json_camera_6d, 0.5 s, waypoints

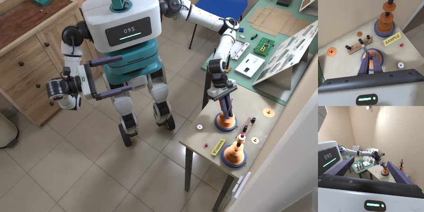R -136 -130 934, 94 -27 18, 32 88 -35, 128. L 334 44 1156, 33 84 43, -86 45 -23, 13. Base. Camera 1074, -8 -57 -82
{"right": {"position": [-0.136, -0.130, 0.934], "rotation": [0.067, -0.392, -0.918, 0.322, 0.879, -0.352], "gripper": 0.128}, "left": {"position": [0.334, 0.044, 1.156], "rotation": [0.392, 0.297, -0.871, -0.860, 0.454, -0.232], "gripper": 0.013}, "base": [0.000, 0.000, 0.000]}

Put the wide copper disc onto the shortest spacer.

{"right": {"position": [-0.136, -0.129, 0.934], "rotation": [0.066, -0.391, -0.918, 0.320, 0.880, -0.352], "gripper": 0.128}, "left": {"position": [0.335, 0.053, 1.169], "rotation": [0.392, 0.298, -0.870, -0.860, 0.453, -0.233], "gripper": 0.032}, "base": [0.000, 0.000, 0.000]}
